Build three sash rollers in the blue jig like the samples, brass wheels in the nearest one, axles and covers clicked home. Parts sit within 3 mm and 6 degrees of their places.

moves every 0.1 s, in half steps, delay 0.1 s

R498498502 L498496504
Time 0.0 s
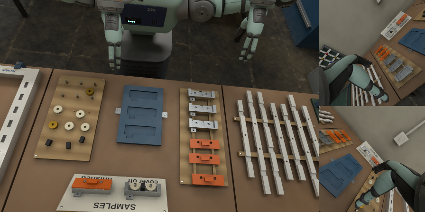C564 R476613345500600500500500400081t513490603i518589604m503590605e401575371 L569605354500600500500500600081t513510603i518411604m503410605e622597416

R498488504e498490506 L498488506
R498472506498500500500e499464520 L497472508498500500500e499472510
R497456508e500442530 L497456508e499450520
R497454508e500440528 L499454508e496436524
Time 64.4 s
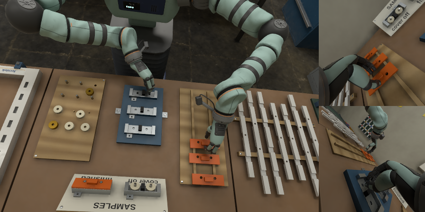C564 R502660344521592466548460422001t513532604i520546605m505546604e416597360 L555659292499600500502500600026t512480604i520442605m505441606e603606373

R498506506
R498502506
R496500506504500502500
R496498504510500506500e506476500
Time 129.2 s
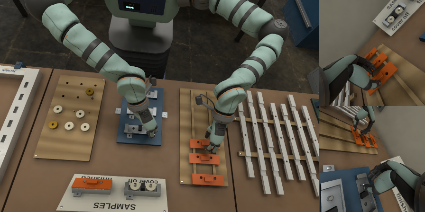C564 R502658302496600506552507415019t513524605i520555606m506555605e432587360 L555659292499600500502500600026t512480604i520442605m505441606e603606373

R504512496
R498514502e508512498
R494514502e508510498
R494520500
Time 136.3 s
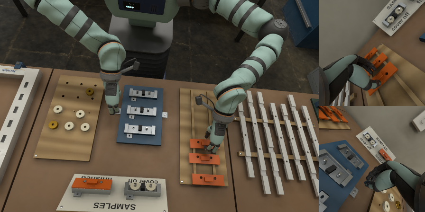C564 R473654319500600497496497400001t513533604i519547605m506547604e417569369 L555659292499600500502500600026t512480604i520442605m505441606e603606373

R559496463498456498500
R555494469498462498500
R545494475496470498500e522520487
R524496487498484498500
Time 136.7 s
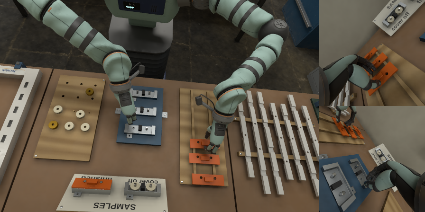C564 R487653310501600495530495405001t513533604i519547605m506547604e420575366 L555659292499600500502500600026t512480604i520442605m505441606e603606373

hold
R500498502
hold
hold
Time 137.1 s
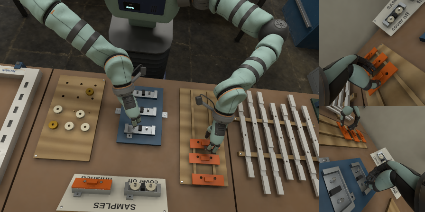C564 R489654309502600495534495406001t513533604i519547605m506547604e422576365 L555659292499600500502500600026t512480604i520442605m505441606e603606373

hold
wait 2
R492512502476500491500
R488528502454500485500
R490532502450500481500
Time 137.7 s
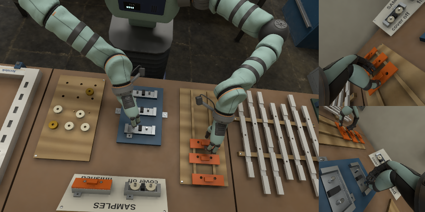C564 R489656308505598483534482408001t513533604i519547605m506547604e420578364 L555659292499600500502500600026t512480604i520442605m505441606e603606373

R492530500454500481500
R496522502468500487500
R498514506484500494500
R498506508492500498500
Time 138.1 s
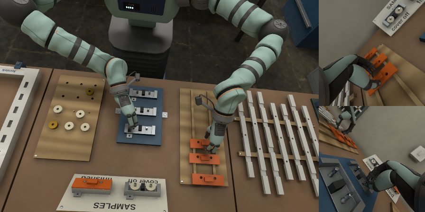C564 R488661307515590458531456416001t513533604i519547605m506547604e412594361 L554659292499600500502500600026t512480604i520442605m505441606e603606373

R498500508498500500500
R498498506504500500500
R496498502510500502500
R498498496524500511500
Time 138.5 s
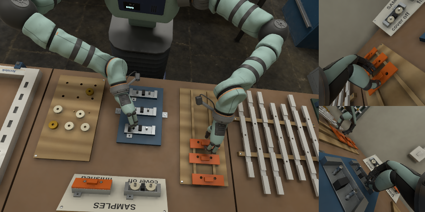C564 R488662308516589457530454417001t513533604i519547605m506547604e411596361 L555659292499600500502500600026t512480604i520442605m505441606e603606373

R502494490540500515500
R504492488546500517500
R504492490542500515500e568438506
R504492492534500511500t500504499i500499500
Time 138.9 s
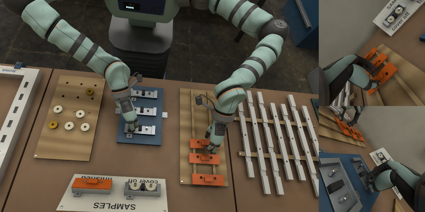C564 R488662307505599485534484407001t513533604i519547605m506547604e418585362 L555659292499600500502500600026t512480604i520442605m505441606e603606373

R502494494524500509500
R500496498514500504500
hold
hold
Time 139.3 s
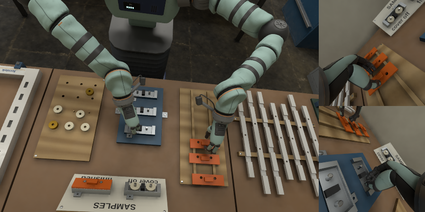C564 R489662305501600500534500406001t513534604i520548605m506547604e427579363 L555659292499600500502500600026t512480604i520442605m505441606e603606373

hold
Rt500503499
R498500504t500501500i500499500m500499500
Rt500499500i500501500m500501500
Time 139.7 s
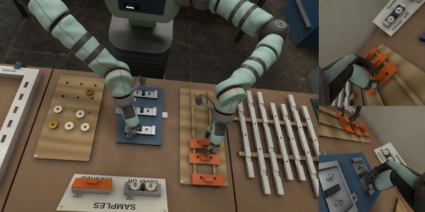C564 R489662306501600500534500406001t513534604i520548605m506547604e427579363 L555659292499600500502500600026t512480604i520442605m505441606e603606373

R498498502t500498500i500502500m500502500
R498492502t500498500i500503500m500502500
R498484502t500497500i500503500m500503500
R498478502504500502500t500494500i500506500m500506500
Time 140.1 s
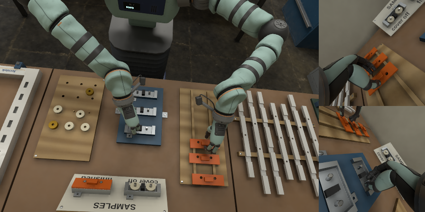C564 R489661305501600500534500406005t513532604i520550605m506548605e427579363 L555659292499600500502500600026t512480604i520442605m505441606e603606373

R500478500508500504500t500493500m500506500
R506484484510500504500t500494500
R511494470512500504500t500496500m500503501
R507504478508500502500e522530487
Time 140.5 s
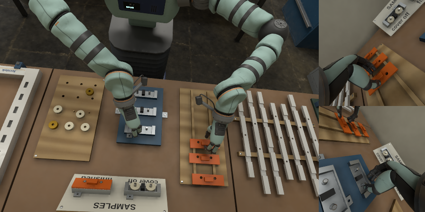C564 R490658303498600506534507406017t512525604i520555605m506554605e428579363 L555659292499600500502500600026t512480604i520442605m505441606e603606373

R500512494e512516494
R498514502500500500500
R496516502
R496520502
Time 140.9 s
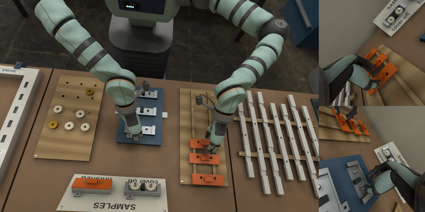C564 R491660301497600509534510407019t512524604i520556605m506556605e431582362 L555658292499600500502500600026t512480604i520442605m505441606e603606373

R496524498t501499501
R494526498t501498502
hold
hold
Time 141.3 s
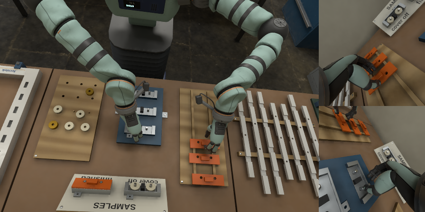C564 R491660301497599510534510407019t513524604i520556605m506556605e431584361 L555658292499600500502500600026t512480604i520442605m505441606e602606373

hold
R496512502t501495501i500503500m500503500
R498496504t501488501i500508500m500509500
R498484504t501483500i500511500m500511500
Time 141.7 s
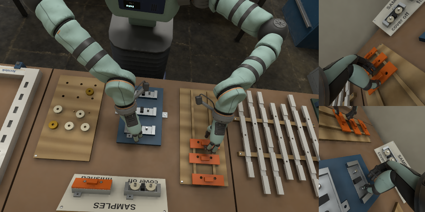C564 R490660301497599511534511407020t513524604i520557605m506557605e431584361 L555659292499600500502500600026t512480604i520442605m505441606e602606373

R494472510t500482500
R471474531496496498500t499494499
R445488553496494498500t499501500
R424496564496492498500t499504500e431460528
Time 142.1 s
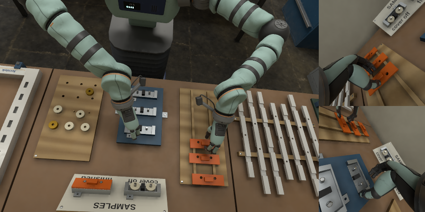C564 R487656304497600508536509407046t513508605i520567605m506567605e427579363 L555659292499600500502500600026t512480604i520442605m505441606e603606373

R416500570496490498500e421466534
R416500574496490498500t500502500
R416498576496490498500
R416498576498490498500
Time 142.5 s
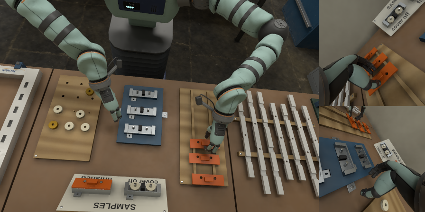C564 R469656319499600504543504410043t513511605i520567605m506567605e409571371 L555659292499600500502500600026t512480604i520442605m505441606e603606373

R416500576498488498500
R416504576496488500500
R420508570496490500500
R441518553
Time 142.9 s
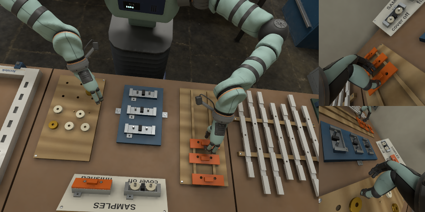C564 R453656333500600501549501413043t513512605i520567605m506567605e387572384 L554659292499600500502500600026t512480604i520442605m505441606e603606373

R463528535500496500500
R482520518
hold
hold
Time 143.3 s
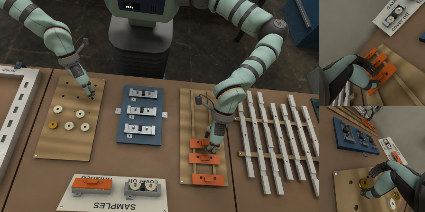C564 R444661341500600500552499415043t513512605i520567605m506567605e377577392 L554659292499600500502500600026t512480604i520442605m505441606e603606373

hold
hold
hold
hold
R502506502t500505500i500495500m500495500
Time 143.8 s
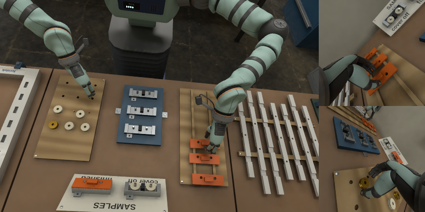C564 R444661341500600500552500415043t513512605i520567605m506567605e377577392 L554659292499600500502500600026t512480604i520442605m505441606e603606373

R502516502
R500518502500500498500t500505500i500495500m500495500
R500514502t500505500i500495500m500494500
R500508502t500505500i500495500m500495500
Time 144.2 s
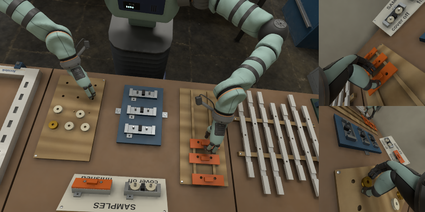C564 R444665341501600500552500415033t513516605i520562605m506562605e377579390 L554659292499600500502500600026t512480604i520442605m505441606e603606373

Rt500505500i500495500m500494500
R500500502t500505500i500494500m500494500
Rt500501500i500494500m500494500
Rt500505499i500498499m500499499
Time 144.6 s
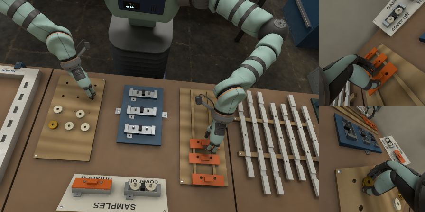C564 R444665341501600500552500415025t512519605i520557606m506556606e377580390 L554658292499600500502500600026t512480604i520442605m505441606e603606373

Rt501510498i499498499m499498499
R498498502t502515497i499497499m499497498
R498490502i499496499
R504478502t501513497i499494499m500494498
R520462502i499493498e520468496
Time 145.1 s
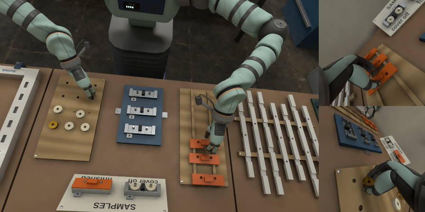C564 R444665341501600500552500415023t513521605i520557606m505556606e377580390 L554659292499600500502500600026t512480604i520442605m505441606e603606373

R542452503e534462485
R572462504
R598480504
R608492503
